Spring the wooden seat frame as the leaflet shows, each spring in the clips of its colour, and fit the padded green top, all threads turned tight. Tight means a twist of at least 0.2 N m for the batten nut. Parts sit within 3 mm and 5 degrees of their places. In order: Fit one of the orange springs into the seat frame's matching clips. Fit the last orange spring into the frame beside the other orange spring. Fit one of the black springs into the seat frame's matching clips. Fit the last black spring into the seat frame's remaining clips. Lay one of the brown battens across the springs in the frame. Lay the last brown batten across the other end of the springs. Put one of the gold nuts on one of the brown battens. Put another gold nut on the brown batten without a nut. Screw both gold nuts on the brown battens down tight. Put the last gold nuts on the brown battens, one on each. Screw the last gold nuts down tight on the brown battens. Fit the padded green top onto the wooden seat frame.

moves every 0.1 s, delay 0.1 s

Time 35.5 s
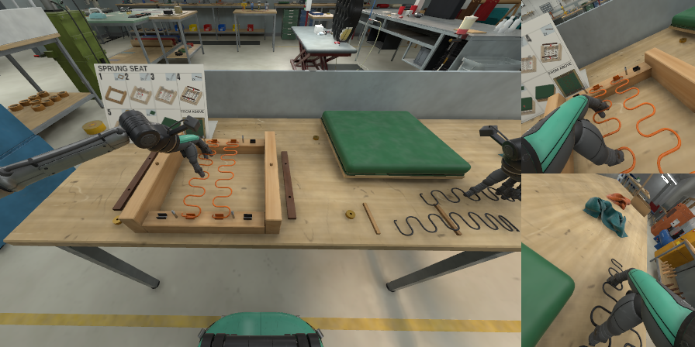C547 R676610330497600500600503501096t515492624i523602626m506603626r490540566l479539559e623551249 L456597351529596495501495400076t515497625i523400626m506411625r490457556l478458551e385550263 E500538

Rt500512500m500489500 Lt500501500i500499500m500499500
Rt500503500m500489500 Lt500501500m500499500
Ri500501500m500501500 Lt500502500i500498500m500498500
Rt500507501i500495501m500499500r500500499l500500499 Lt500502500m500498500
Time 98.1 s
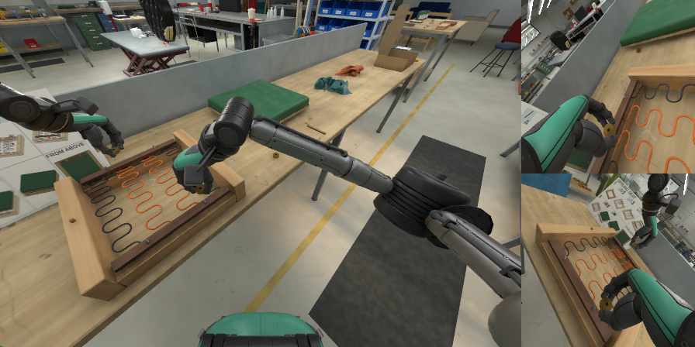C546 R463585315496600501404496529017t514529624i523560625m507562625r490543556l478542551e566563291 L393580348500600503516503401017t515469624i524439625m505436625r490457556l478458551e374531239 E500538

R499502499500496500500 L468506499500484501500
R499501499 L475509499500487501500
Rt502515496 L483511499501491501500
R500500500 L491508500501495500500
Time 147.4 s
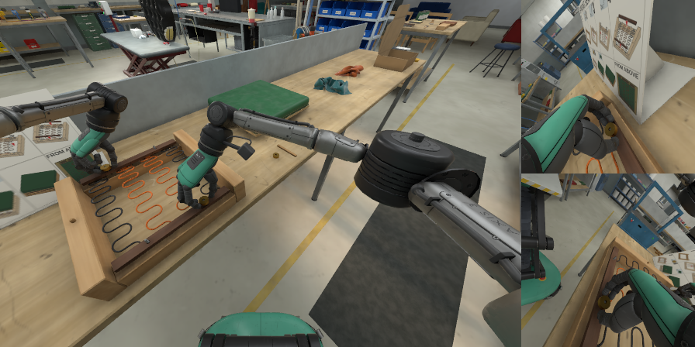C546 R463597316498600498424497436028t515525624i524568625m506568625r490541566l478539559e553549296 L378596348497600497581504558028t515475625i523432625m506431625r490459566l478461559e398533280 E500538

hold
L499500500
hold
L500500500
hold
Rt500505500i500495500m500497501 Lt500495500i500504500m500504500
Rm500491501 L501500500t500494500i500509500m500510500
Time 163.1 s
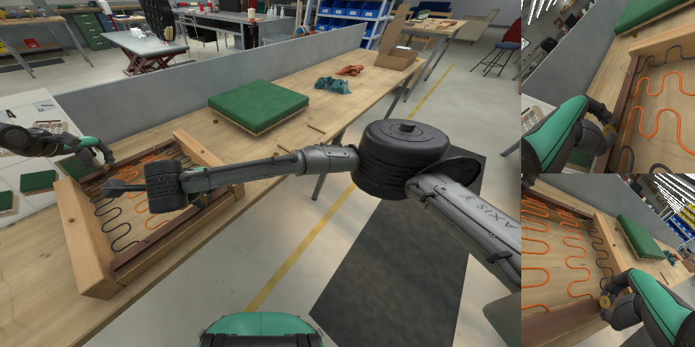C546 R463597316500600504498496600015t512531624i525563625m506559624r490543555l478542551e549544297 L378596347500600503497503400012t518466623i523443623m507435625r490457556l478458551e373534238 E500538

Lt493478490i500501500
Rt513523491i497484494
Rt509522491i498483494m500499500 Lt495482493i499503499m498515494
Rt506520492m500497499
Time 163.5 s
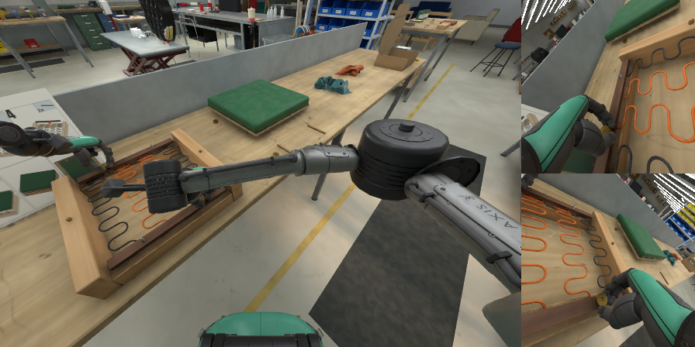C547 R463597316500600504498496600011t519534624i523565626m506554622r490543555l478542551e548544297 L378596347500600503489503401008t513464623i523447622m507435625r490457556l478458551e373534238 E500538

Lt497483493i499502499
Li500502499m500517493
Rt504516495i498486496 Lt498486495i500501500m500514495
Rt501506498i499495498m500501500 Lt499495498i500500501m500505498
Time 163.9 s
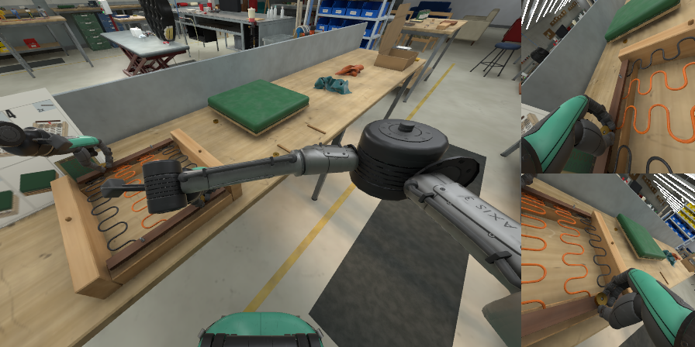C547 R462597316500600504498496600009t519534624i523566626m506551621r490543555l478542551e548544297 L378596347500600503489503401007t512465623i522450621m507435625r490457556l478458551e373534238 E500538

Rt500499500i500501500 Lt500501500i500499501m499500500
Rt500499500m500503501 Lt500501500i500498500m499499500
Rt500498500i500501500m500503501 Lt500501500i500497500m499498500
Rt501498500i500502500m500504501 Lt499502500i500496500m500498500
Rt500495500i500505500m500507501r500499501l500500501 Lt499506500i500493501m500495500r500501501l500500501
Rt499492500i500507500m500513502r500498504l500498504 Lt501508501i501490502m500495500r500502504l501502503
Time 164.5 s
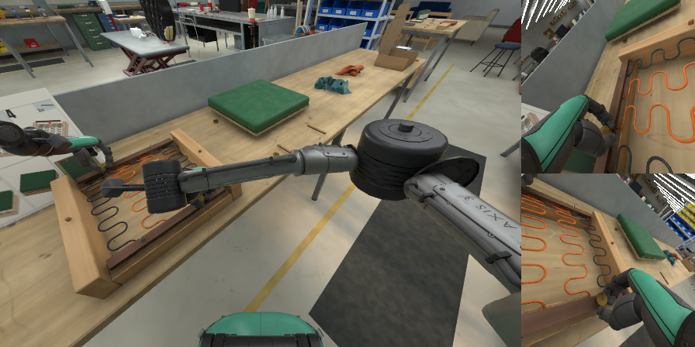C547 R462597316500600503498497600015t518531624i523568626m506555622r490543555l478542551e548544297 L378596347500600503489503401012t512467623i522447622m506433625r490457556l478458551e373534238 E500538

Rt497493500i501504499m500513502r500497505l500499503 Lt502506501i501489503m500495500r500501503l501503504
Rt497495500i501500499m500509502r500499506l500499504 Li501492502m501496500r500501506l500501504
Ri501498500m500505501 Lt502501500i501495501l500500502
Rr500500502l501498504 Lr500500503l500500502
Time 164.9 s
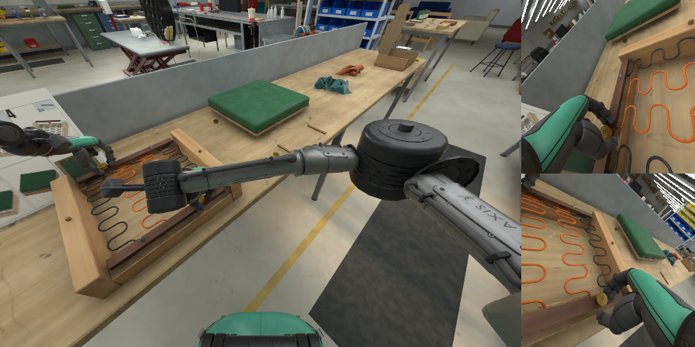C547 R462597316500600503498497600032t516524624i524573625m506569624r490540561l478541554e548544297 L378596347500600503489503401028t514474624i523435625m506428625r490459560l478460555e374534238 E500538

Rr500500502 Lr500500502
Ri500499500r500500502l501499503 Li500499500m500501500r500500502l500500502
Rr500500502 Lr500500502
Rr500500502 Lr500500502l501500502
Lm500501501
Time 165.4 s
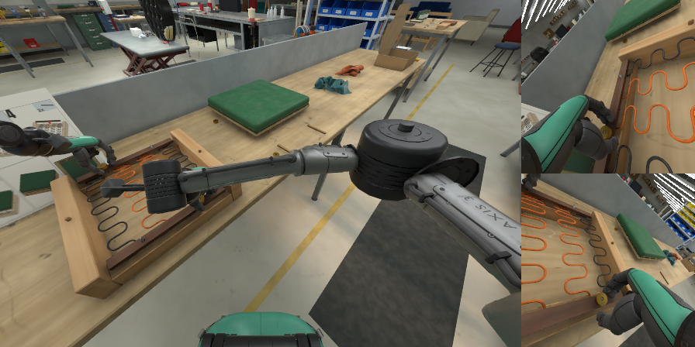C547 R462597316500600503498497600034t515523624i524571625m506571625r490540565l479539559e548544297 L378596347500600503489503401029t515474624i523432625m507428625r490459565l478460558e374534238 E500538

Lr500501501
R501499500 Lm499501500l500501501
Lm499501500
hold
Lm500501500
hold
L500498500
L500492500
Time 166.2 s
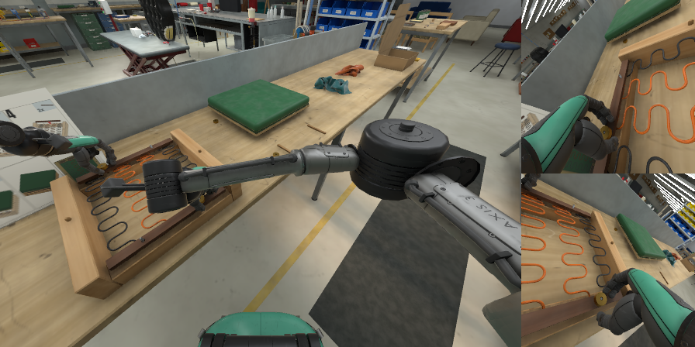C547 R463597316500600503498497600034t515523624i524571625m506571625r490540566l479539559e548544297 L378596347500600503489503401029t515474624i523432625m506429625r490460566l478461560e373534238 E500538

L500484500m500501500
L500479500m500502500
L501482500
L501490500
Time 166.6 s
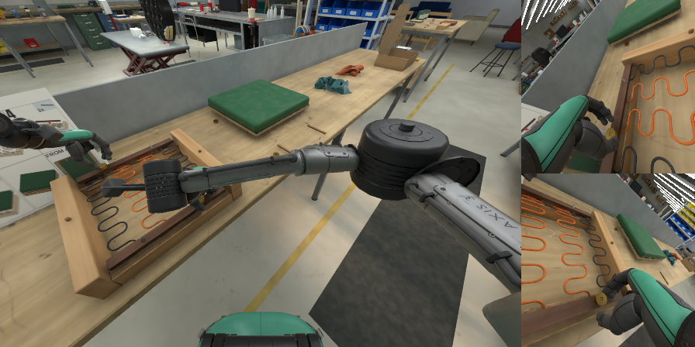C547 R463597316500600503498497600034t515523624i524571625m506571625r490540566l479539559e548544297 L378590347500600503489503401028t515474624i523432625m506431625r490460566l478461560e373534238 E500538

hold
hold
L499501500500497500500t500503501i500496501m500497500
L497502500500494500500
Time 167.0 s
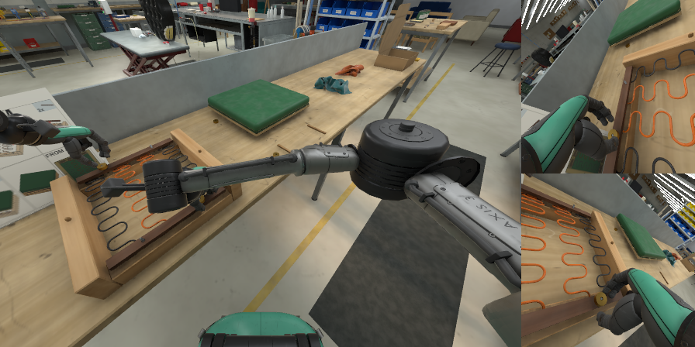C547 R463597316500600503498497600034t515523624i524571625m506571625r490540566l479539559e549544297 L378589347500600503490503401028t515474624i523432625m506431625r490460566l478461560e373534237 E500538

L496502500500492500500
L496502501500491500500t500501500
L496503501500489500500
L496503501500488500500
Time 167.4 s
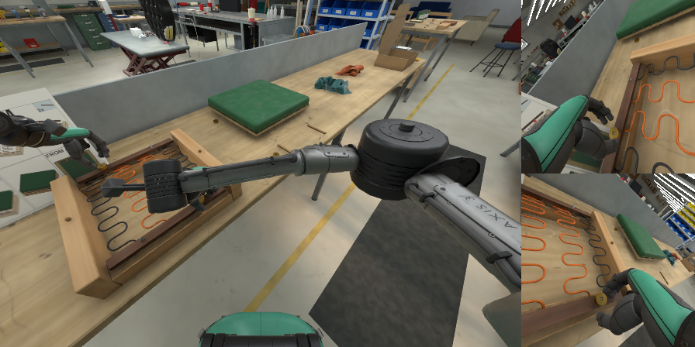C547 R463597316500600503498497600034t515523624i524571625m506571625r490540566l479539559e548544297 L376590348500600503502503400034t515477625i523429626m506428625r490460566l478461560e373534237 E500538

L496503501500489500500
L497504500500492501500e499497501
L499507500500495501500e500497501
L500508500
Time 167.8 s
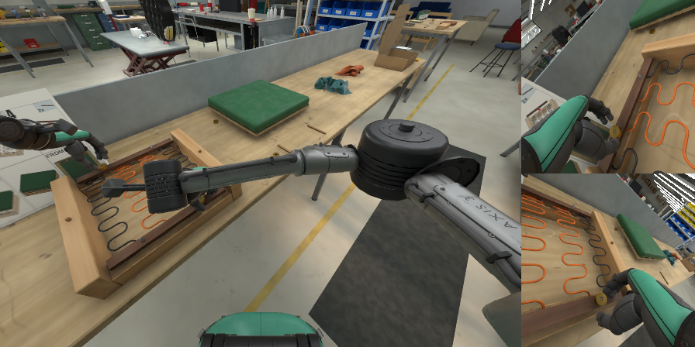C546 R463597316500600503498497600034t515523624i524571625m506571625r490540566l479539559e548545297 L375592348499600503516503401034t515477625i523429626m506428625r490460566l478461560e373534238 E500538

R500500499 L500510499
L499508500
L500505500
hold
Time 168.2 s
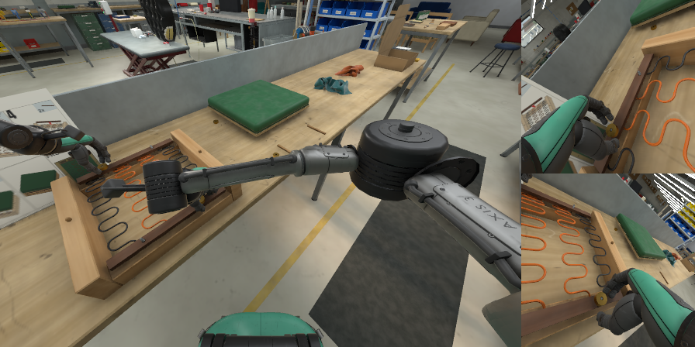C546 R463597316500600503498497600034t515523624i524571625m506571625r490540566l479539559e548545297 L375595348499600503517503401034t515477625i523429626m506428625r490460566l478461560e374534238 E500538

L500500499
hold
hold
hold
L501499500
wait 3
L501500500500499500500
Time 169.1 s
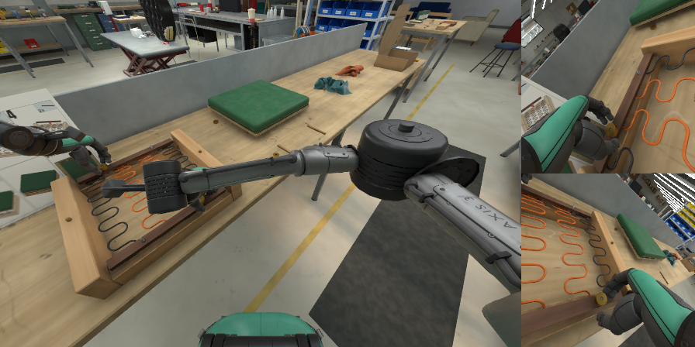C546 R463597316500600503498497600034t515523624i524571625m506571625r490540566l479539559e548545297 L375596348499600503517503401034t515477625i523429626m506428625r490460566l478461560e373534238 E500538

hold
L500500500500499500500
L500500499500498500500
L500500499500498500500
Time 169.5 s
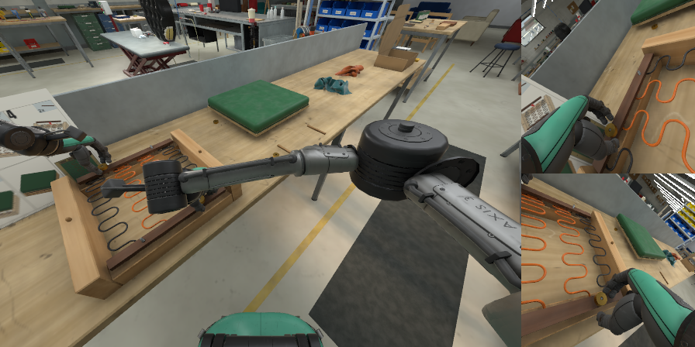C546 R463597316500600503498497600034t515523624i524571625m506571625r490540566l479539559e548545297 L375596348499600503518503402034t515477625i523429626m506428625r490460566l478461560e374534238 E500538

L500500500500496500500
L501500500500487500500
L501499500500476500500
L501499500500463501500
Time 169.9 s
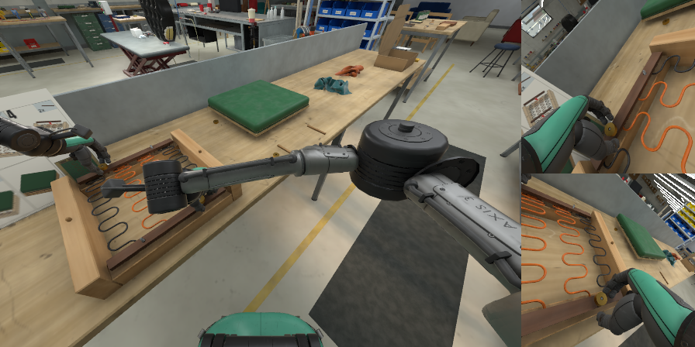C546 R463597316500600503498497600034t515523624i524571625m506571625r490540566l479539559e548545297 L375596348499600503532503405034t515477625i523429626m506428625r490460566l478461560e374534239 E500538

L501499501500453501500
L501499501500447501500
L501500502500446501500
L501500501500450501500
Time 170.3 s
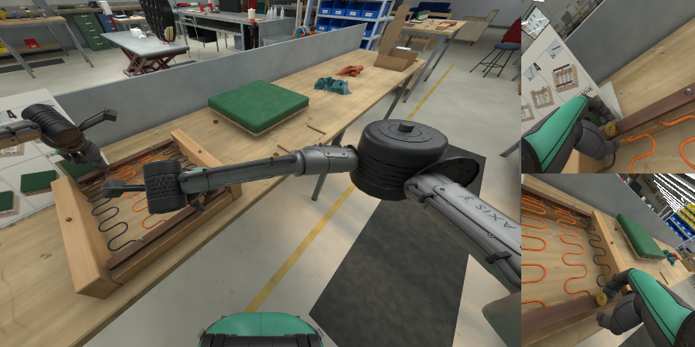C546 R463597316500600503498497600034t515523624i524571625m506571625r490540566l479539559e548545297 L375596348497600502589503455034t515477625i523429626m506428625r490460566l478461560e378532253 E500538

L501500501499458501500e522494540
L501499500499474501500
hold
hold
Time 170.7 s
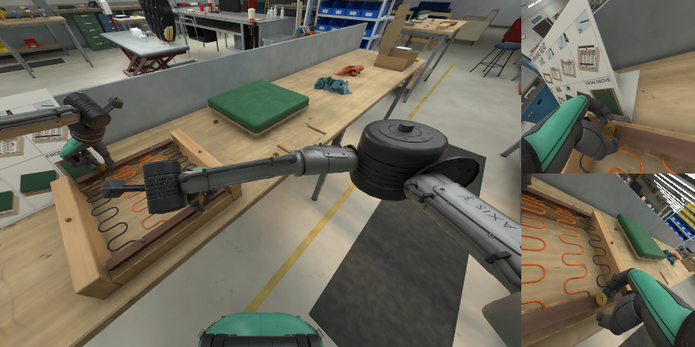C546 R462597316500600503498497600034t515523624i524571625m506571625r490540566l479539559e548545296 L375596348496600500600504494034t515477625i523428626m506428625r490460566l478461560e384530264 E500538

hold
L499501500t500497500i500504500m500502500
L499502501t500491500i500509500m500508500
Lt500488500i500512500m500512500
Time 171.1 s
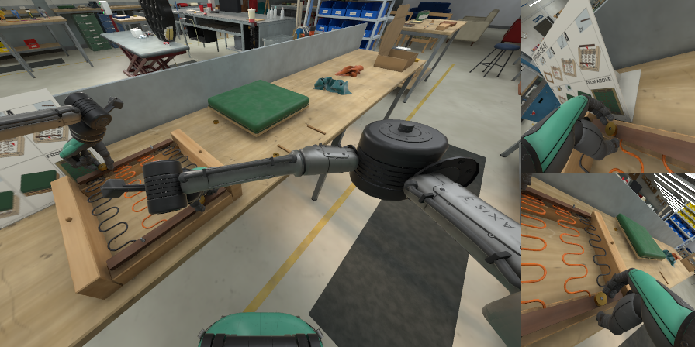C546 R463597316500600503498497600034t515523624i524571625m506571625r490540566l479539559e548545297 L375596348496600500600504494028t515474625i523432626m506431625r490460566l478461560e384530264 E500538

L500501500t500495500i500507500m500508500
L500500499500502500500m500501499
L501500499500504500500t502487496i499508497m500505497r500500499l501500499
L501500500500510500500t503476491i498513495m500510495r500500497l501500497
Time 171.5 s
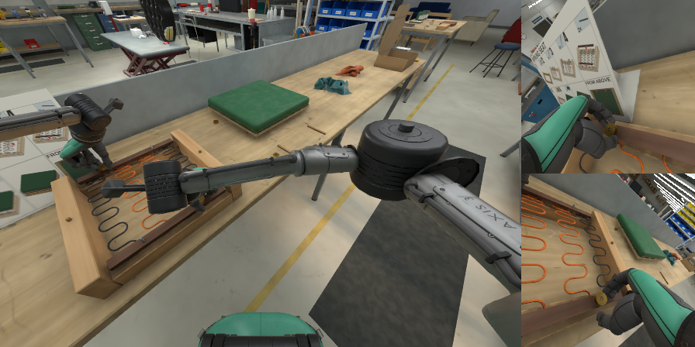C546 R463597316500600503498497600034t515523624i524571625m506571625r490540566l479539559e548545297 L375596348496600500600504492020t515471625i524436627m506436626r490460566l478461560e384530264 E500538

L500500500500515500500t503473489i497516494m500513495
L500499499500520499500r500500497l501499497
L500499500500522499500t502472489i497516494m500513494r500500497l501499497
L500499500500515500500t500472489
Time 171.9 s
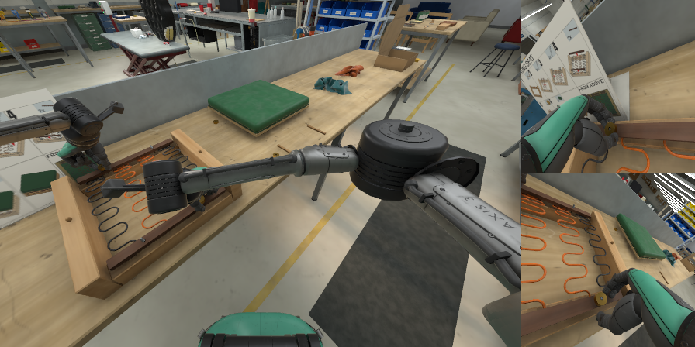C546 R463597316500600503498497600034t515523624i524571625m506571625r490540566l479539559e548545297 L375597348496600500595503469016t518468624i524437626m506438625r490460563l479461556e381531259 E500538

L501499501501506500500t498473489m500512495r500500497l500500498
Lt496474489m500510495r500499497l500500498
hold
L501499501500501500500t495476490i498515495m500510496r500499498l500499498
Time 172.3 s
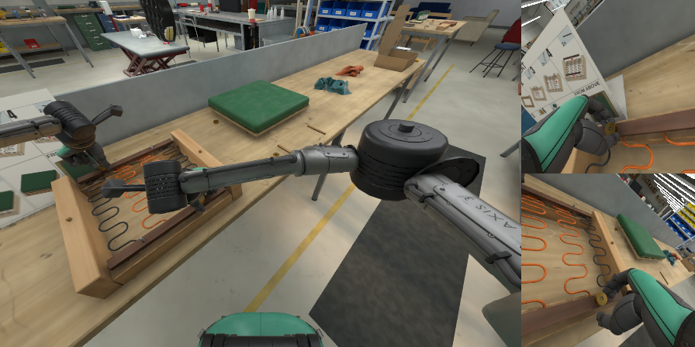C546 R463597316500600503498497600034t515523624i524571625m506571625r490540566l479539559e548545297 L375597348496600501592504461016t519468624i524438626m506438625r490460559l479460553e379532255 E500538

L501499501500506500500
L501499501500512500500
L501499501500514500500t494476491r500499498l500499499
L500500500500513500500
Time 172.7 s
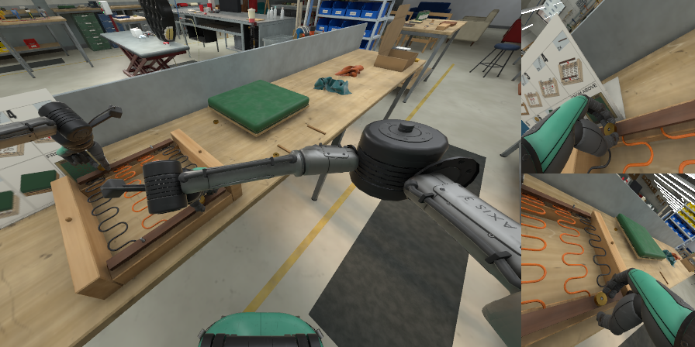C546 R463597316500600503498497600034t515523624i524571625m506571625r490540566l479539559e548545297 L375597348496600501587504451015t518468624i524439625m506437625r490459558l478459552e378532253 E500538

L500499499500509500500t495477491i498512496
Lt494477491i498511496r499498499
hold
Lt494478492
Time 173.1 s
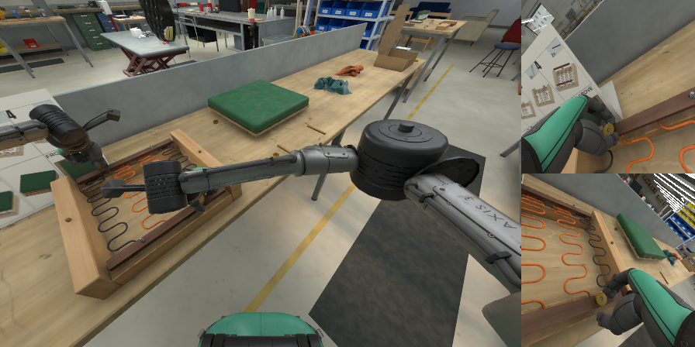C546 R463597316500600503498497600034t515523624i524571625m506571625r490540566l479539559e548545296 L375597348496600502582504442015t518468624i524439625m506437625r490457556l478458551e377532250 E500538

L500499499500501500500t493479492
L500499499500506499500
L500500498500511499500
L500500498500514500500
L500499498500514500500
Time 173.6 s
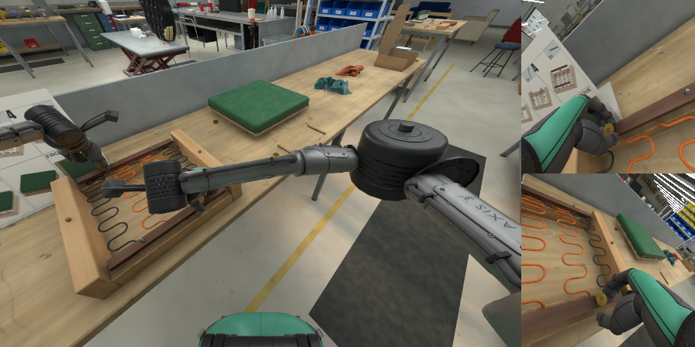C546 R463597316500600503498497600034t515523624i524571625m506571625r490540566l479539559e548545296 L375597349497600502577503436015t518468624i524440625m506437625r489457556l478458551e376533248 E500538

L499499498500509500500t492478492i498510497
hold
Lt490478491m500512495
hold
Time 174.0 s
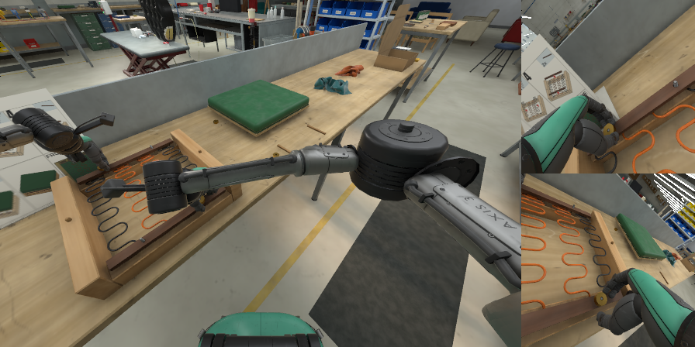C546 R463597316500600503498497600034t515523624i524571625m506571625r490540566l479539559e548545297 L375597349497600503568504427014t519467624i524440626m506437625r489457556l478458551e375533246 E500538

Lt495485495i499508497m500509496
L499499498t497495498i500503499m500503499
L499498498t500501500i500499500m500499500
Lt499501500i500498500m500499500
L500498499500499500500t499502500i499498500m500498500
L500498499500498500500t499502500i499498500m500498500
L500499499500496500500t498505500i499494500m500495500r500501501l500501501
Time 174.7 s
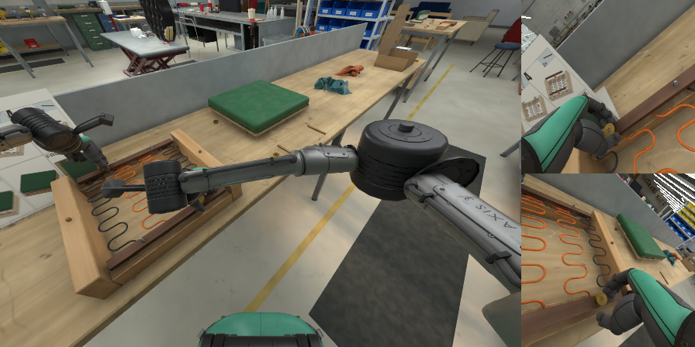C546 R463597316500600503498497600034t515523624i524571625m506571625r490540566l479539559e548545297 L375596348497600503568504427019t520470624i524437626m506434626r489457556l478458551e375533246 E500538

L500500499500489500500t497505500i500494499l500500503
L500500500500480500500t496503500m500499499r500502506l500501503e506494517
L500499501500469500500i500499500r500501504l501502506
L500499501500461501500i500501500r500502507
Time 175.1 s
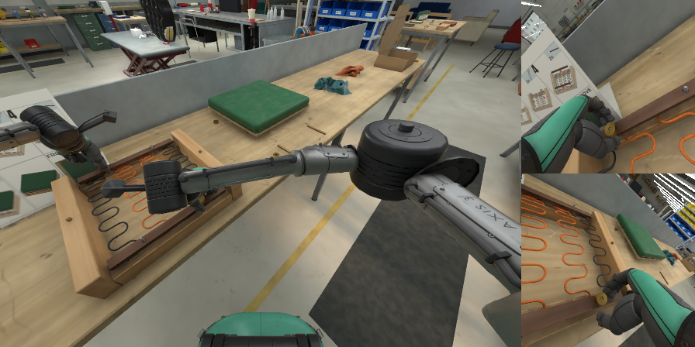C546 R463597316500600504498496600034t515523624i524571625m506571625r490540566l479539559e549545297 L375596348497600502579503439029t517474624i523431625m506430626r490458558l478459553e377532249 E500538

L501500500499461501500t499500500l500500503
L501500501499467501500r500501504l501500502
L501500500499480500500
Ll501500501
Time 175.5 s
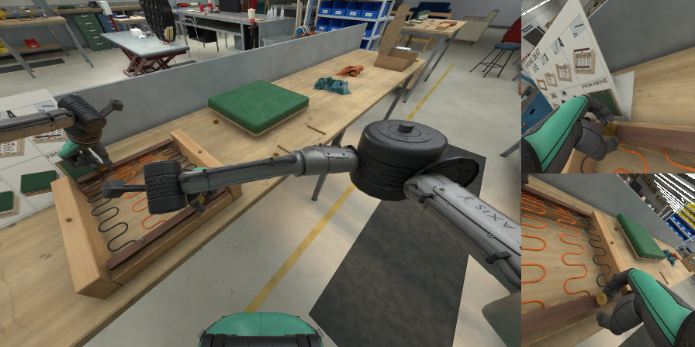C546 R463597316500600503498497600034t515523624i524571625m506571625r490540566l479539559e548545297 L375596348496600500599504488028t515475624i523432625m506431625r490460565l478460558e383531262 E500538

L500499499500499500500l500500501
L500499500
Lt500497500i500502500m500502500
L500501500t500495500i500508500m500508500
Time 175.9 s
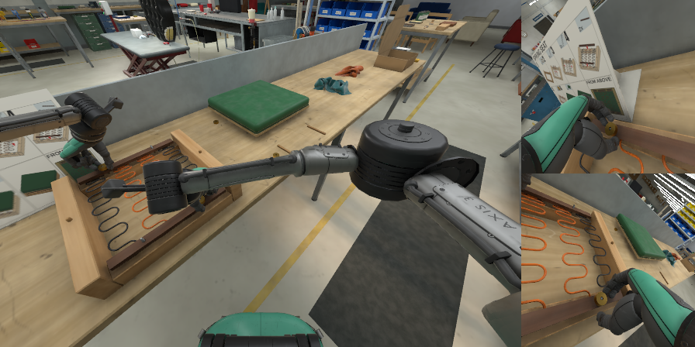C546 R463597316500600503498497600034t515523624i524571625m506571625r490540566l479539559e548545297 L375596348497600500600503494028t515474624i523432625m506431625r490460566l478461559e384531264 E500538

L499502500i500509500m500509500
Lt500496500i500502500m500501500
L501500500500501500500t500495499i500502499m500502499
L501500500500503500500t501481494i499508497m500507497r500499498l501500498
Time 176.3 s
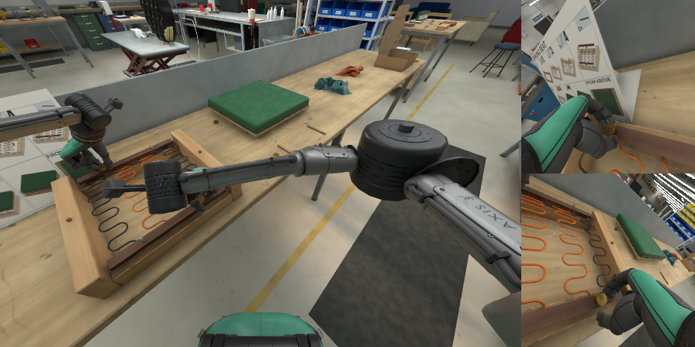C546 R463597316500600503498497600034t515523624i524571625m506571625r490540566l479539559e548545297 L375597349496600500600503494020t515471625i524436626m506436625r490460566l478461559e384532264 E500538

L500500500500504500500t503471489i498515495m500514494r500500497
L500500500500509500500t504469486i497517494m500516493l501500497
L500500500500515500500t504469487i497517494m499516493r500500497e492497486
L500499500500521500500t503469486m499516493r500500497l501499498
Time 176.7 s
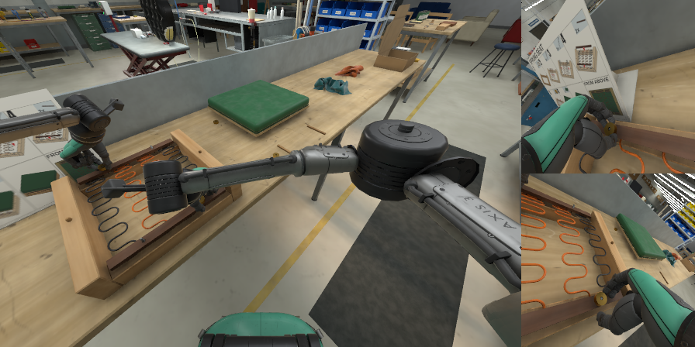C546 R463597316500600503498497600034t515523624i524571625m506571625r490540566l479539559e548545297 L375597348496600500599504484016t516468624i524438625m506437625r490460563l479461557e382531261 E500538

L500499500500522500500l501499498
L500500500500515500500t501470487r500500497l500500498
Lt499472488m501513494l500500498
Lt497473489i497515495r500499497l500500498
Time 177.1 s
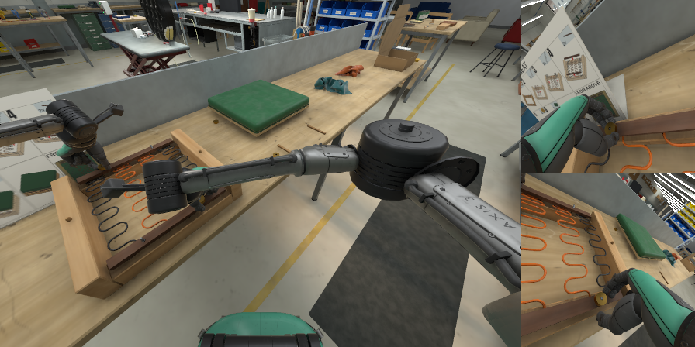C546 R463597316500600503498497600034t515523624i524571625m506571625r490540566l479539559e548545297 L375597348496600501592504461014t520468624i525438625m504439624r490460560l479460555e379531256 E500538

Lt496474489i497514495m501511495l500499498
L501499501501501499500t496475490r500499498l500499498
L501500501501506499500t495476490i497513495m501510495r500499499
L501500501500511500500t495477491r500499499l500499499
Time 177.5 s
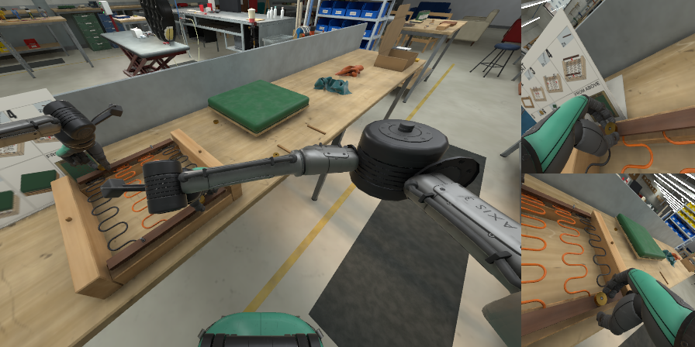C546 R463597316500600503498497600034t515523624i524571625m506571625r490540566l479539559e548545297 L375597348497600501591504459014t520468624i525438625m505439625r490459557l478459552e379531255 E500538

L501500501500514500500t494477491m501510496
L501500502500514500500r500499499
L501499502500509500500t493476490r500499499
hold
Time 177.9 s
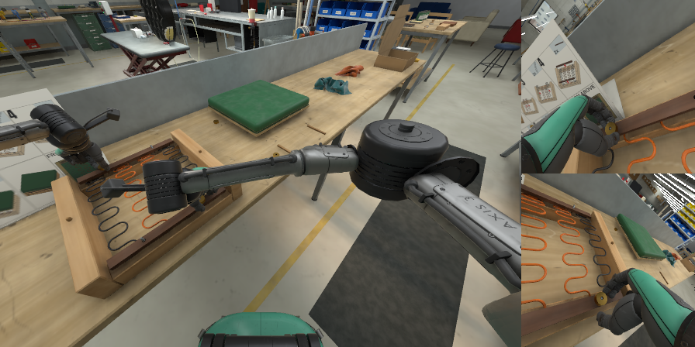C546 R463597316500600504498496600034t515523624i524571625m506571625r490540566l479539559e549545297 L375597348496600502582504443015t520468624i524437625m505439625r490458556l478458551e377532251 E500538

hold
L502500502500507499500
L502500502500513499500t492475490r499499500
L502500502500515500500
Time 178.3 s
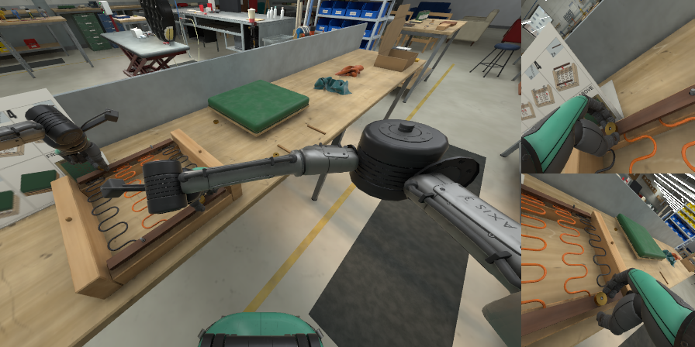C546 R463597316500600504498496600034t515523624i524571625m506571625r490540566l479539559e548545297 L375597348497600502577503436015t520468624i524437625m505439625r490457556l478458551e376533248 E500538

L502500502500514500500
L500500500500509500500t493476490i498512496m500513494
hold
Li498508497
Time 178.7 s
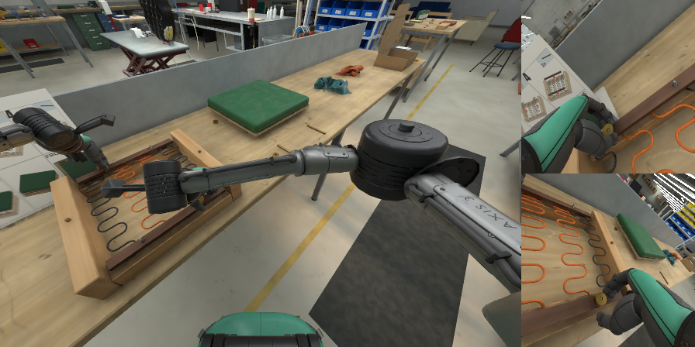C546 R462597316500600503498497600034t515523624i524571625m506571625r490540566l479539559e548545297 L375597348497600502568504427014t517468624i524441624m506436626r490457556l478458551e375533246 E500538

hold
L499499499t496482493i499506498m500511495
L499498498t498494498i500502499m500504498
L499497498t500501500i501500500m500499500
L499497498500499500500t500501500i500499500m500499500
L499498499500498500500t499502500i499499500m500499500
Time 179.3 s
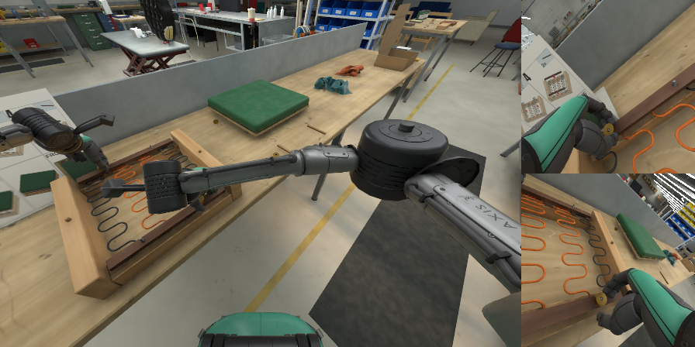C547 R463597316500600503498497600034t515523624i524571625m506571625r490540566l479539559e548544296 L375596348497600502568504426017t518469624i524439624m506435626r490457556l478458551e375533245 E500538

L499498499500498500500t499502500i499498500m500498500
L499499499500496500500t499504500i499497500m500496500
L500500499500489500500m500497500
L500500500500480500500e506494517
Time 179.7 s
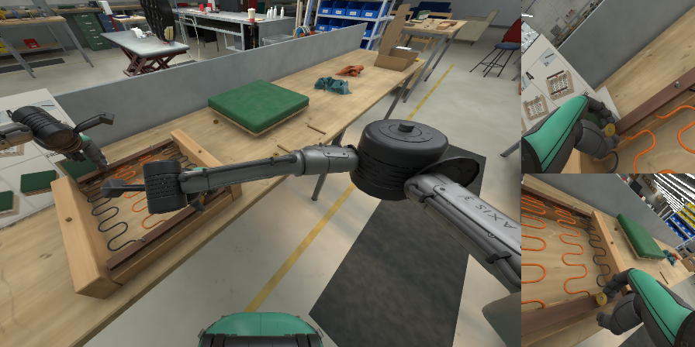C546 R463597316500600503498497600034t515523624i524571625m506571625r490540566l479539559e548545297 L375596348497600502572504430024t517473624i524436625m506432626r490457556l478458551e376533247 E500538

L500500501500469500500
L501499501500461501500
L501500500500461501500t499500500i500499500r500500503l500500503
L501499500500467501500i500498500r500502506l501502505
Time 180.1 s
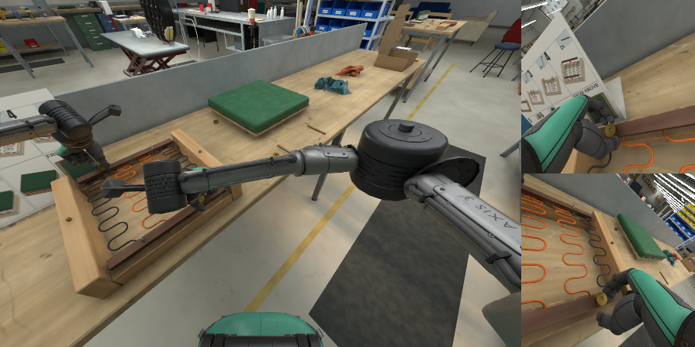C546 R463597316500600504498496600034t515523624i524571625m506571625r490540566l479539559e548545297 L375596348497600501593504463026t517474624i523435625m506431626r490457556l478458551e380531256 E500538

L500500500499480500500
Lt499500500m500501499r500500503l500500503
Li500499500r500500502l500500502
Lr500500502
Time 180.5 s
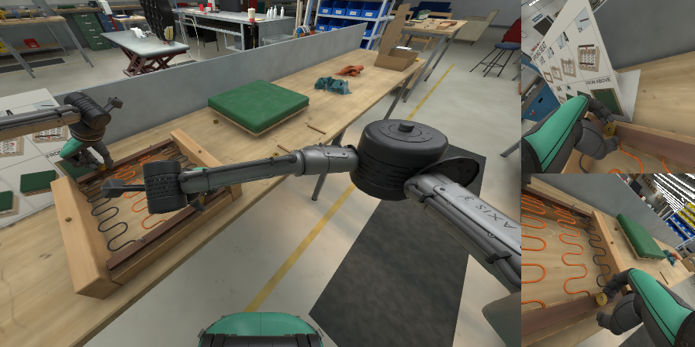C546 R463597316500600503498497600034t515523624i524571625m506571625r490540566l479539559e548544297 L375596348496600500600503494027t516474624i523433625m506431626r490459562l478460556e384531264 E500538

Lt499498500i500501500m500503500r500502504l501501503
L501501500t499493500i500507500m500505500
L500502499t500496500i500509500
L500501499t500497500i500504500m500502500
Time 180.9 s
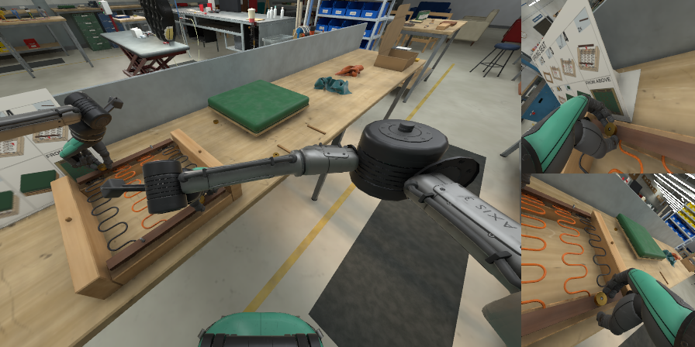C546 R463597316500600503498497600034t515523624i524571625m506571625r490540566l479539559e548545297 L375596348496600500600504494021t515471624i524435625m506435625r490460566l479461559e384531264 E500538

L500500499500501500500t501495499i499501499m500503499
L501501500500502500500t502482494i498506497m499508496r500499498l500500498
L500500500500504500500t503471488i498513495m499514494r500500497
L500500499500509500500t503469486i498516494m499515493l501500497e495498492
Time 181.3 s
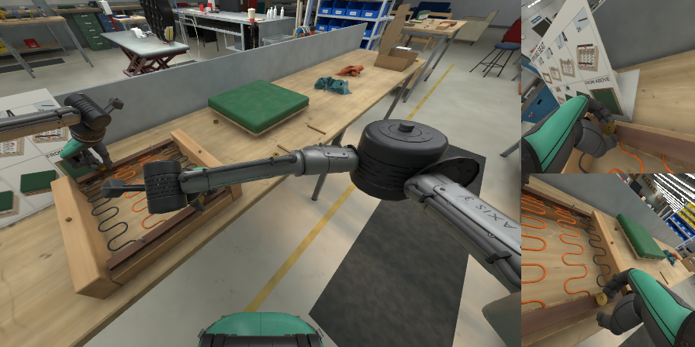C546 R463597316500600503498497600034t515523624i524571625m506571625r490540566l479539559e548545297 L375597348496600500599504491017t515469624i523436625m506436625r490460564l478461558e384531263 E500538

L500500500500515500500t503473489i498515495m500514494r500500497
L500499500500520500500t502478492i498512496m500511496r500500497l501499498
L500499500500522500500t501480493m500510496l501499498
L500499500501515499500t500477491i498513496m500510496r500500497l500500498
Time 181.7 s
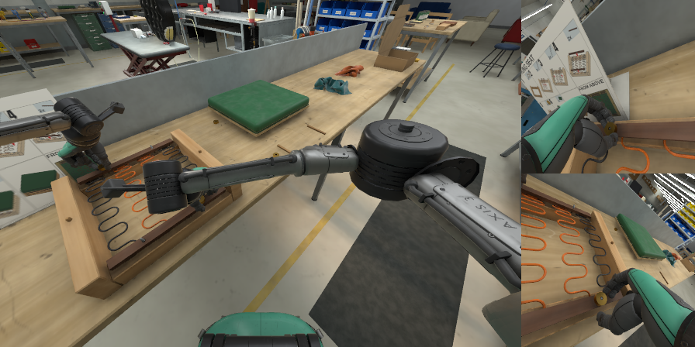C546 R463597316500600503498497600034t515523624i524571625m506571625r490540566l479539559e548545297 L375597348496600500595504469016t518468624i524436625m506438624r490460561l479460556e381531259 E500538

Lt499473489i498515495m500511495l500500498
L501499501500501500500t498471487i498516494m500512494r500499497l500500498
Ll500499498
L501499501500501500500r500499498l500499498
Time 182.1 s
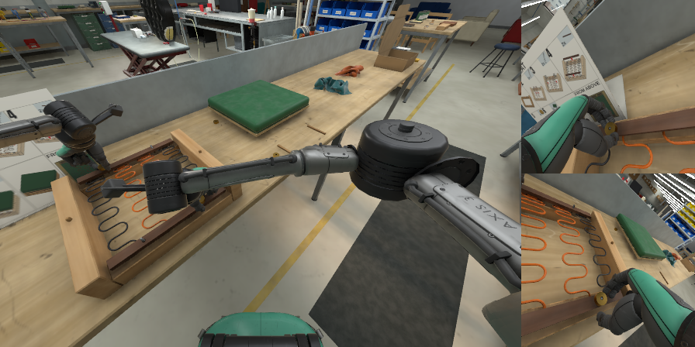C546 R463597316500600503498497600034t515523624i524571625m506571625r490540566l479539559e548545297 L375597348496600501592504460015t518467623i524437625m505438624r490459558l478460553e379532255 E500538

L500499501500506500500r500499498
L500499501500511500500
L500499501501514500500t497472488r500499499l500499499
L500499502501514500500
